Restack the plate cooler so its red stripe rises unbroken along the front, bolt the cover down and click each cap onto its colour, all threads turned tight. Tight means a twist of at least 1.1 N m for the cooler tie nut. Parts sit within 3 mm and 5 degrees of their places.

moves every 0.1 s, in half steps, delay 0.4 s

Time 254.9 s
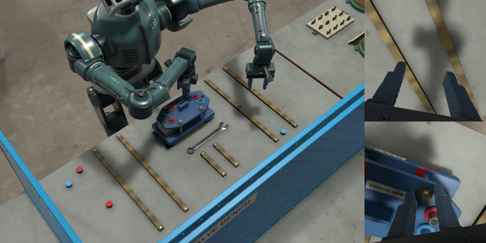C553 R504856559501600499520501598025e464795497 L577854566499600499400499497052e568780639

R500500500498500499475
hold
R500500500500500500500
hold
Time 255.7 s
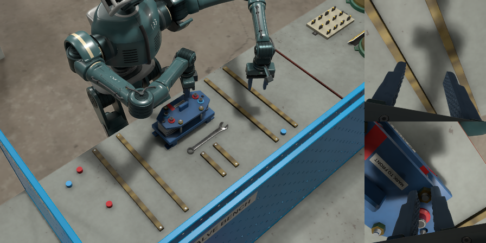C553 R504857559501600499480501598017e464794497 L577854566499600499400499497052e568780639

R500500500500614500500
R500500500500614500500
R500500500500614500500
R500500500501614498500
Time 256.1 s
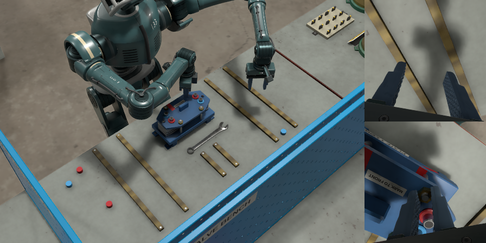C553 R504857559501600499520501598017e464796497 L577854566499600499400499497052e568780639

R500500500501614498500e497520500
R500500500501614498500
R500500500501614498500
R500500500501614498500
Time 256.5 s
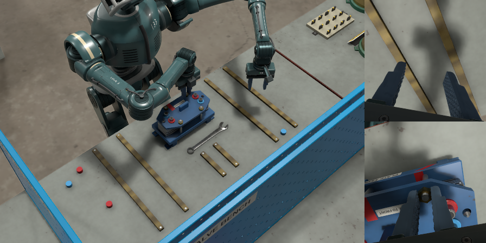C553 R504857559500600499585500553017e464797497 L577854566499600499400499497052e568780639

R500500500501614498500
R500500500501614498500
R500500500501614498500
R500500500500614500500
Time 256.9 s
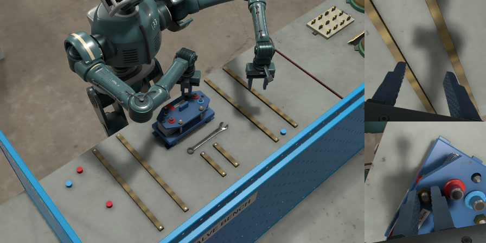C553 R504857559500600499597499474017e463801497 L577854566499600499400499497052e568780639

R500500500500614500500
R500500500501614498500
R500500500501614498500
R500500500500614500500
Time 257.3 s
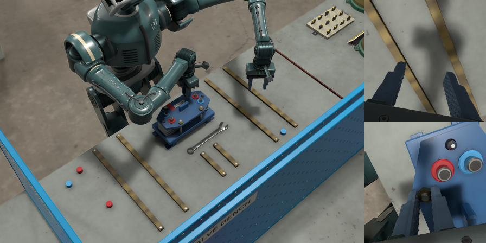C553 R504857559501600499548499412017e463803497 L577854566499600499400499497052e568780639

R500500500500614500500e498526506
R500500500500614500500
R500500500501614498500
R500500500501614498500e498500499
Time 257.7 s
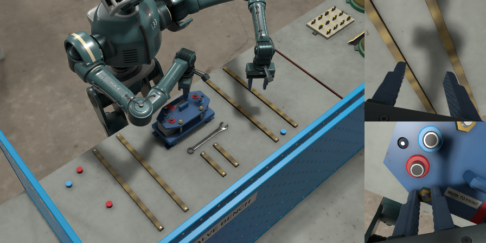C553 R504857559501600499469499405017e462807497 L577854566499600499400499497052e568780639

R500500500503616500500
R500500500503614500500e499504502
R502500501501608498500
R502500501500570500500
